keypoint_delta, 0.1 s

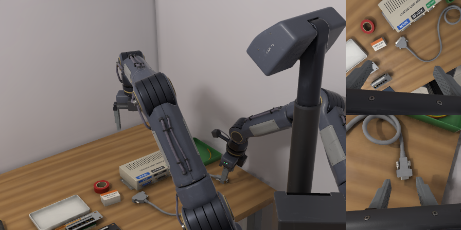R 164 977 1447, -16 94 30, 56 -16 81, 44. L -145 741 1383, 0 100 0, 100 0 -8, 110. Camera 1030, -2 45 89, 100 4 0

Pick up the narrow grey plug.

R497522508498501497503499504 L500500500500500500500500500
